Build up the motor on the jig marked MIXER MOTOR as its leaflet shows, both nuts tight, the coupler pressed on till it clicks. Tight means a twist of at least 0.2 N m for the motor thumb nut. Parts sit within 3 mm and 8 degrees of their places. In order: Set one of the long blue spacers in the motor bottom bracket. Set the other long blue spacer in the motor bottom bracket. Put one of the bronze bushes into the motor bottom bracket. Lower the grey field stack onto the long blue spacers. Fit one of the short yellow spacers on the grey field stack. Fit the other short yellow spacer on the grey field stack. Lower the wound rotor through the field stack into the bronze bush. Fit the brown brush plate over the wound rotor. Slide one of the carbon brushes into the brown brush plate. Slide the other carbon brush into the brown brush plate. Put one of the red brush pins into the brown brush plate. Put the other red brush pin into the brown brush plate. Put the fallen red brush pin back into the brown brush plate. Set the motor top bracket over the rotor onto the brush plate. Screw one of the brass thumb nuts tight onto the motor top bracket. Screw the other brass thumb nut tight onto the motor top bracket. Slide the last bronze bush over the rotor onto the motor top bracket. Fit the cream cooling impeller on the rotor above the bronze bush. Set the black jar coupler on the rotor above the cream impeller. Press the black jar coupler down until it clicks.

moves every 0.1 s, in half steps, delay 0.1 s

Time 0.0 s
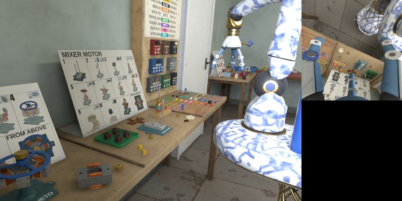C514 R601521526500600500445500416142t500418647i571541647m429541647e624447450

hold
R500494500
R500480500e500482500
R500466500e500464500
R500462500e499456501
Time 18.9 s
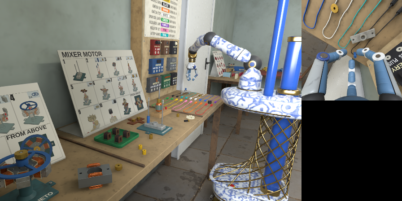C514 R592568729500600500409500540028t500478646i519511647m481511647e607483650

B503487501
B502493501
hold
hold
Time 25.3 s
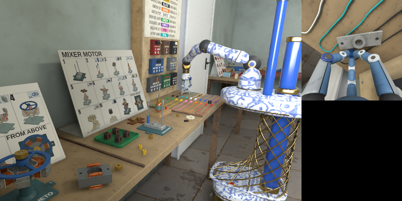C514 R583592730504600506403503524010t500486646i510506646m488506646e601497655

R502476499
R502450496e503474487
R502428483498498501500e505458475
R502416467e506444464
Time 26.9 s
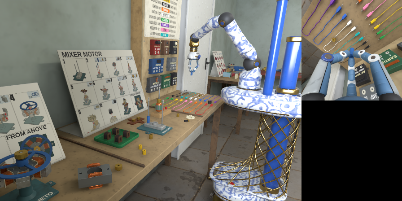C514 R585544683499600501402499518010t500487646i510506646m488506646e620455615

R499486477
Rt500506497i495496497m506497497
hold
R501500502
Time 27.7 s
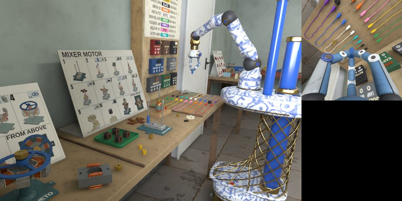C514 R585541678500600500402500518010t500487646i511506646m488506646e623453611

B498511500
B498514500
B497517500
B497520500
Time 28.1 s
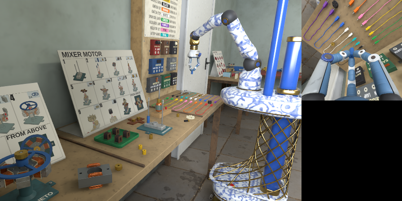C514 R583541673500600500402500518010t500487646i510506646m488506646e621453607

B496523500
B496525500
B495528500
B495531500
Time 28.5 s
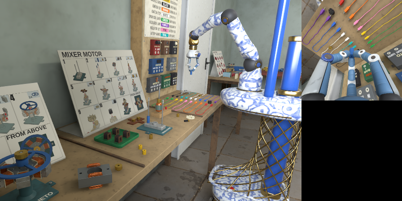C514 R580541664500600500402500518010t500487646i510506646m488506646e618453598

B494534500
B494536500
B493538500
B493541500
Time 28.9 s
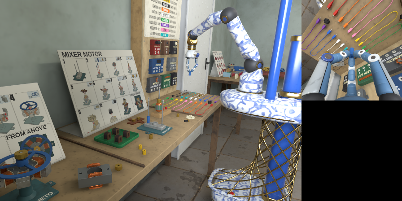C514 R574541650500600500402500518010t500487646i510506646m488506646e613453584

B493543500
B493544500
B492546500
B492547500
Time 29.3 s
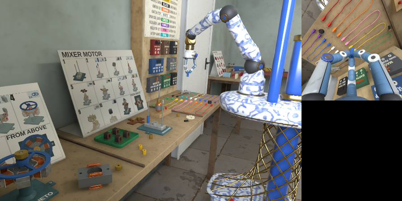C514 R568541632500600500402500518010t500487646i510506646m488506646e607453567

B492549500
B492550501
B491551500
B491551500
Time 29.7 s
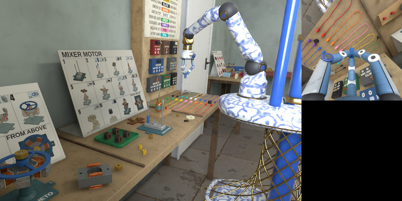C514 R560541612500600500402500518010t500487646i510506646m488506646e599453547

B491552500
B492553500
B491553500
B491553500
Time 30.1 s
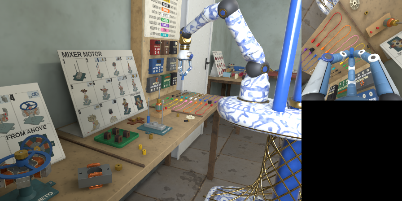C514 R553541594500600500402500518010t500487646i510506646m488506646e591453526

B491552500
B492552500
B492551500
B491551500
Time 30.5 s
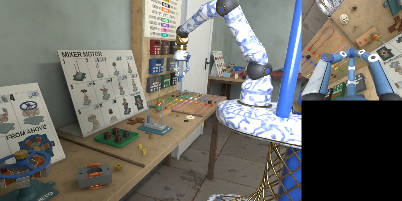C514 R544541570500600500402500518010t500487646i510506646m488506646e583453505

B491550500
B492549500
B493547501
B492545500
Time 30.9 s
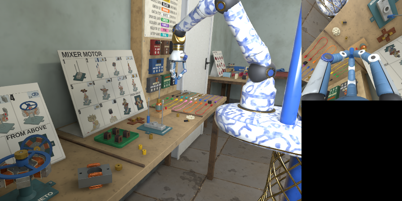C514 R537541550500600500402500518010t500487646i510506646m488506646e576453485

B492544500
B493542500
B494540500
B494538500
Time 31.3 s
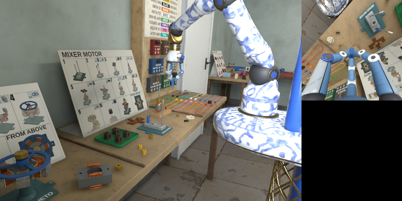C514 R530541532500600500402500518010t500487646i510506646m488506646e569453467

B494536500
B494533500
B495530500
B495528500
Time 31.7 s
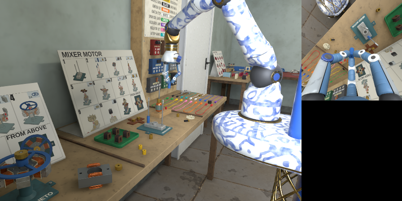C514 R525541518500600500402500518010t500487646i510506646m488506646e563453452

B496525500
B496522500
B497519500
Ri493495496m505495497 B497516500
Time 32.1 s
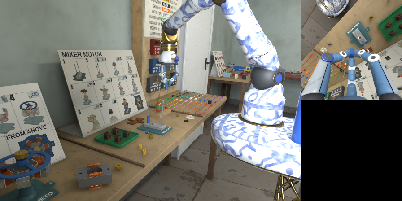C514 R521541508500600500402500518010t500487646i510506646m488506646e559453442

B498513500
B498510500
B499507500
B499504500
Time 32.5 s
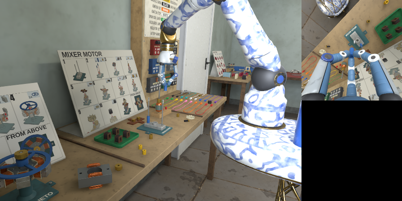C514 R519541504500600500402500518010t500486646i510506646m488506646e557453436

hold
hold
hold
hold
R492514496505500496500
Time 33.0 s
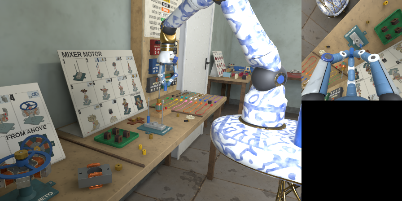C514 R519541503500600500402500518010t500486646i510506646m488506646e557453435

R487528493508500494500
R487536493508502494500
R495532497505502496500m506497497
R500520500
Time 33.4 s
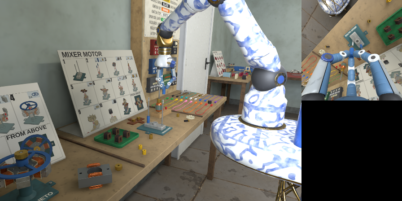C514 R517545502503600503402502518010t500486646i510506646m488506646e554456433

hold
hold
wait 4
R500502500
R499506498
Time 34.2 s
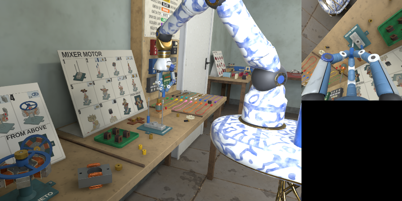C514 R517548502504600505402503519010t500486646i510506646m488506646e552457433

R497510500
R497510500
R499510498
R500510500
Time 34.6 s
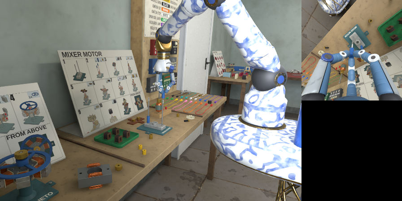C514 R517550502504600505402503519010t500486646i510506646m488506646e552457433

R500512500
R500512500
R500510500
R500510500
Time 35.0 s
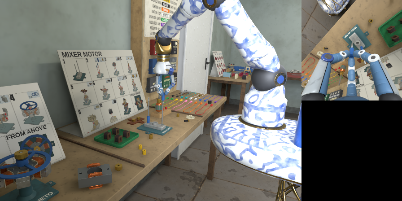C514 R516553502504600505402503519010t500486646i510506646m488506646e551458434

R500508500
hold
hold
hold
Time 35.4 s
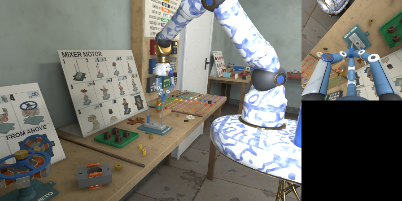C514 R516554502504600505402503519010t500487646i510506646m488506646e550458434

R500514500
R500530500e485514497
R500548500
R500562500
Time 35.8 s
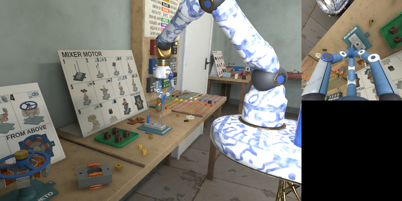C514 R516559502504600505402503519010t500486646i510506646m488506646e549460434

R501570502
R500574500
R500568500t501507497i492494495m507495496e472530510
R500560500t501508496m508495495
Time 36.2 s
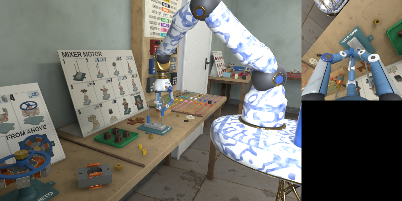C514 R517574502504600505402503519010t500486646i510506646m488506646e543465437

R500546500i491493494m509495495
R501532502t500506497i494495496m505497497
R500516500i494495497
hold
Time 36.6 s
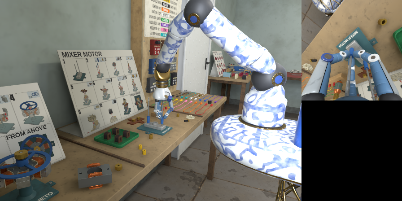C514 R517583502504600505402503519010t500486646i510506646m488506646e539470439

hold
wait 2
R500498500t500503499i497497498m503498499
R500496500t500501500i499500500m501500500
Rt500499500i501501500m499501500
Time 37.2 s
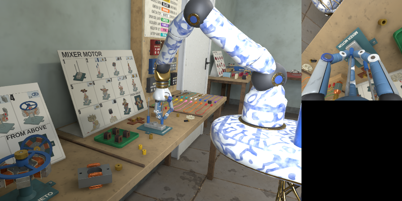C514 R517583502504600505402503519011t500486646i510506646m487506646e538470439

Rt500498500i502501500m499501500
Rt500498499m498501499
R500496500t500497500i503501500m497501500
R500476500t500493500i508504500m494504500
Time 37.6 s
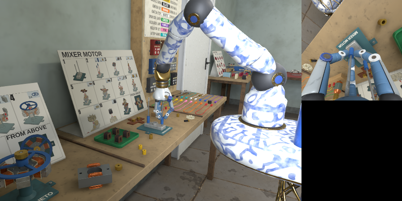C514 R517582502504600505402503519015t500484646i512507647m486507646e539470439

R500450500t500494501
R500422500e529466479
R501402502e535462477
R505394506e540460483
